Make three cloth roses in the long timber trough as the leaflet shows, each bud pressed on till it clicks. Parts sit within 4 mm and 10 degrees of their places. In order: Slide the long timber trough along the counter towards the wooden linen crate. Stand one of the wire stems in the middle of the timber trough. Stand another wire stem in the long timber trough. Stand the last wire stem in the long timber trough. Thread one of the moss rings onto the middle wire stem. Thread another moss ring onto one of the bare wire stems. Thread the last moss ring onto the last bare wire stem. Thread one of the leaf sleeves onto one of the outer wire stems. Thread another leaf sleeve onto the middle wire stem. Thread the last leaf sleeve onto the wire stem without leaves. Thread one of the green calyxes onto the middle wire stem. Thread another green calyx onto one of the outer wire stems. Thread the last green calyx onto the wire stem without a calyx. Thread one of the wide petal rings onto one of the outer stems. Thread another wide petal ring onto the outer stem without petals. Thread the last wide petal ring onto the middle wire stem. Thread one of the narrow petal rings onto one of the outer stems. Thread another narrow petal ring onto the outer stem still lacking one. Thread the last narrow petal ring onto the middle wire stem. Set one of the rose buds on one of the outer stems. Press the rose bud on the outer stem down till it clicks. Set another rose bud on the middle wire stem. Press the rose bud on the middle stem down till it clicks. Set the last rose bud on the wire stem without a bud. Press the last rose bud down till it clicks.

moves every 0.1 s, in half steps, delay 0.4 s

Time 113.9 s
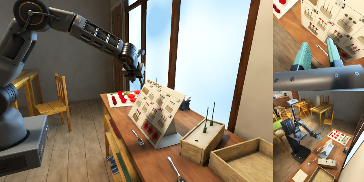C517 R504547455522571567595501469036e418479394

R499500502 B500500554
B500500561
B500500567
R499500501 B500500573
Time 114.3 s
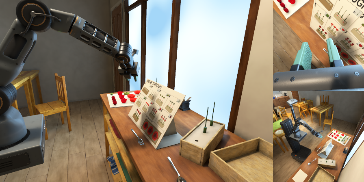C517 R493546470514570570598500480036e416479400

B500500577
B500500581
B500500584
B500500586
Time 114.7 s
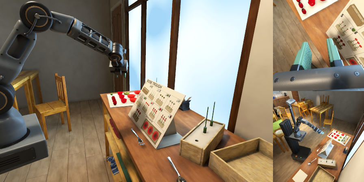C517 R473546493501571571600501499036e410479409

B500500587
R500498500500498500500 B500500588
B500500587
R500500500 B500500585
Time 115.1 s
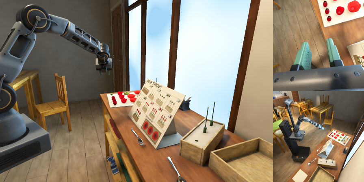C517 R441547515484571569597501522036e400479419

B500500583
B499500580
B499500576
B500500571
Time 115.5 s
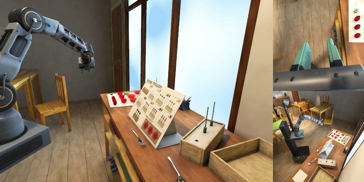C517 R409546528469571563590501544036e391479424

R502500500 B500500565
B500500559
B500500552
B500500545
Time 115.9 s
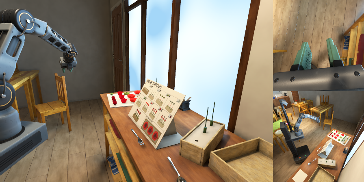C517 R368546534454571554576500565036e376479430

R502500500 B500500537
R502500500500502500500 B500500529
R502500500 B500500520
R502500500 B500500511
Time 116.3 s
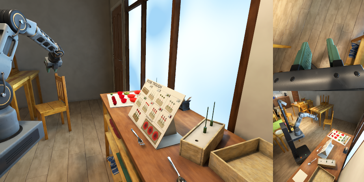C517 R344546533446571546565500576036e367479431

B502500504
B509500500
R502500502 B520500499
B533500498
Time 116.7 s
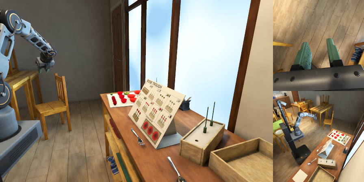C517 R334547531444571543561500579036e364479430

B544500498
B553500498
B560500499
B565500499
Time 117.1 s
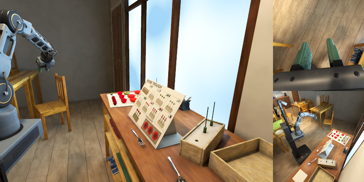C517 R333546538443571543561500580036e363479438

B568500498
B568499498
B565499499
B560500500
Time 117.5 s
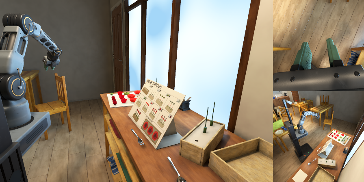C517 R332546563444571543561500579036e361479462

B553500502
B544500500
B533500499
B521500500
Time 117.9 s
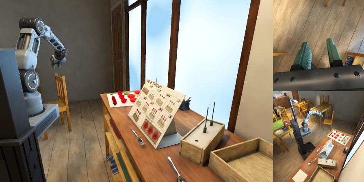C517 R331547590444571543561501579036e360479489

B509500499
B502500495
B502500488
R500500500 B505500478
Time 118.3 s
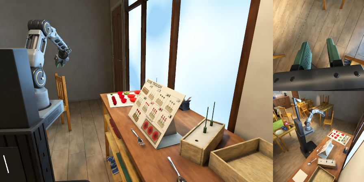C517 R330547605444571543561501579036e359479504

R502502502 B508500469
B510499461
B512499454
R502500502 B514499447
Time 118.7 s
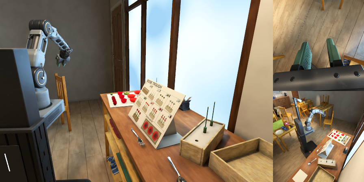C517 R334546607445571545564500577036e360479505

B516499440
R502500500 B517499434
B519498429
R502500500 B520498425
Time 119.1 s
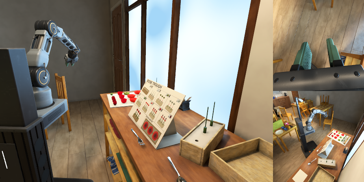C517 R355546614451571551573500568036e368479510

B521498421
R502500500 B522498419
B523498416
B523498415
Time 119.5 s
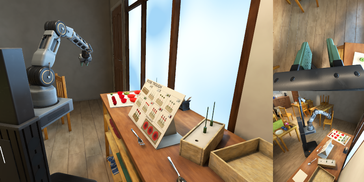C517 R390546619463571560585500552036e381479514

B523498414
B523498415
B522498416
B522498419
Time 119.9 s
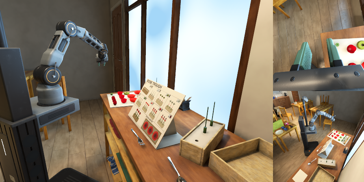C517 R431546616479571567595501530036e397479517

B521498421
B520498425
B519498430
B517498436
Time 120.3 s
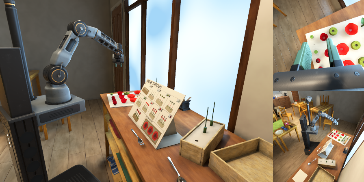C517 R471546603496571571600501506036e413479515

B515498442
B514499448
R497500500 B512499455
B510499463
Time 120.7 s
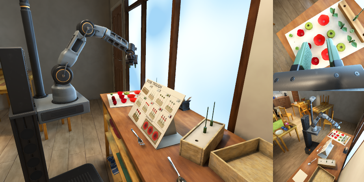C517 R501546585510571570599501485036e426479511

B507499471
R499498502 B505499479
B503499487
B504499494
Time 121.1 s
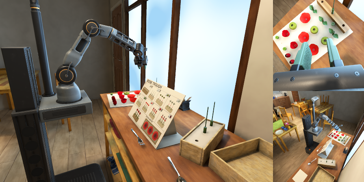C517 R518547570520571568596501472036e434479506

R499500502 B512499498
B524499500
B529499504
B521500508
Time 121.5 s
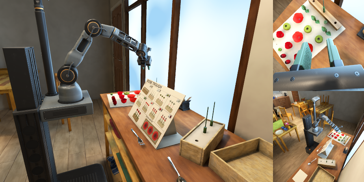C517 R523546565523571567595500468036e437479505

hold
hold
hold
R503502499
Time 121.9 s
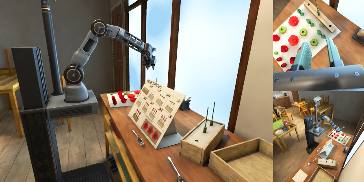C517 R533547568523571567594501467036e446479508

hold
hold
hold
hold
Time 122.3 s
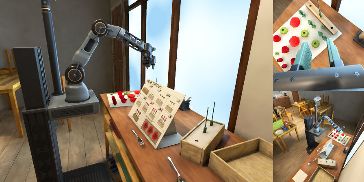C517 R532547570522571567595501468036e446479509

hold
hold
R504516514500502500503
R509536528501506498500
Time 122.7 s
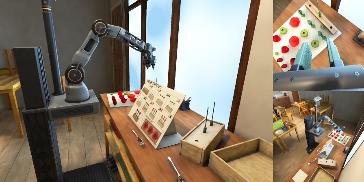C517 R532546569522571567595500468036e446479509

R513558546503508499500
R515572557503512499500
R517578563503512499500
R517580563504512498500
R517580563504512498500
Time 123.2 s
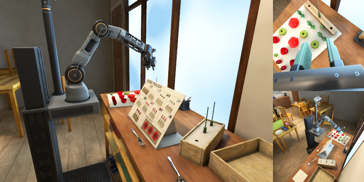C517 R533551573525570567594500465039e449482512

R517580563504514498500
R518578566504514498500
R518580566502512497500
R519578564502512497500
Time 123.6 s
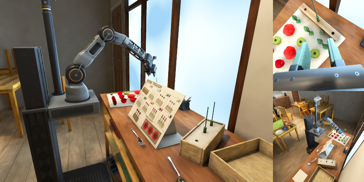C517 R536568586530568566591501458039e456491521

R520576565504512498500
R521568563504512498500
R522560559504510498500
R521542547
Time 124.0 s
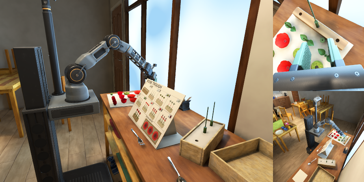C517 R540584600537567565587500450039e462504531

R519526536501504498500
R514508520
R505502507
hold
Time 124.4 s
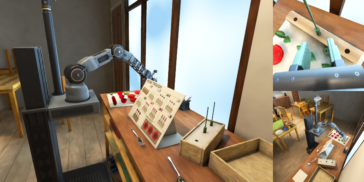C517 R543598612543565563583500444039e466519539

hold
R512502516
R523508532
R529516542500498500500
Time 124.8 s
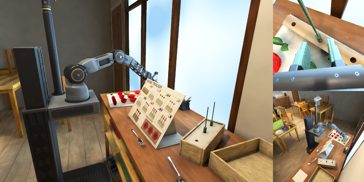C517 R546601616544564563582500443039e466523540

R528518539
R522522529
R516524521
R509516512
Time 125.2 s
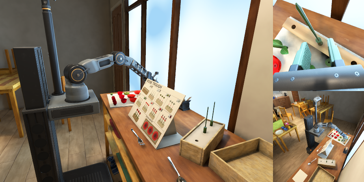C517 R548602620544565563582500443039e467532542

hold
hold
R500500500501500498461
hold
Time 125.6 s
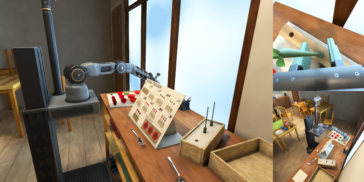C517 R552606625543565563582500443039e468547544

hold
hold
hold
hold
